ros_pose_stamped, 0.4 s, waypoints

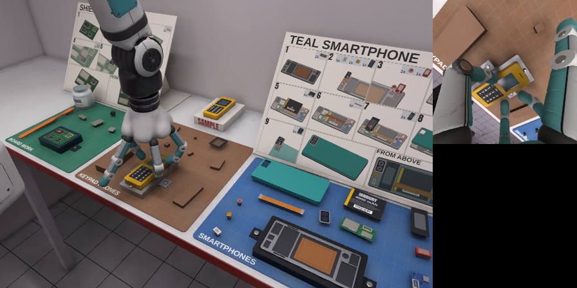R 445 -114 35, 1 3 -100, -28 -96 -3, 49, tips 0 -31 134, 111 -36 130, 20 27 134, -19 26 134, -110 -36 132. Camera -36 -399 472, 78 22 -58, 26 -96 -1
pose: {position: {x: 0.4455, y: -0.1136, z: 0.0350}, orientation: {x: -0.990, y: 0.142, z: -0.004, w: 0.017}}
gripper: {position: 0.0488}
thumb: {thumb_x: 0.0000, thumb_y: -0.0313, thumb_z: 0.1342}
index: {index_x: 0.1113, index_y: -0.0362, index_z: 0.1305}
middle: {middle_x: 0.0196, middle_y: 0.0266, middle_z: 0.1344}
ring: {ring_x: -0.0195, ring_y: 0.0264, ring_z: 0.1345}
little: {little_x: -0.1095, little_y: -0.0356, little_z: 0.1322}

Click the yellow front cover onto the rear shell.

pose: {position: {x: 0.4479, y: -0.1134, z: 0.0336}, orientation: {x: -0.990, y: 0.138, z: -0.003, w: 0.009}}
gripper: {position: 0.0309}
thumb: {thumb_x: 0.0000, thumb_y: -0.0242, thumb_z: 0.1328}
index: {index_x: 0.1126, index_y: -0.0365, index_z: 0.1292}
middle: {middle_x: 0.0134, middle_y: 0.0186, middle_z: 0.1325}
ring: {ring_x: -0.0140, ring_y: 0.0184, ring_z: 0.1327}
little: {little_x: -0.1125, little_y: -0.0366, little_z: 0.1286}
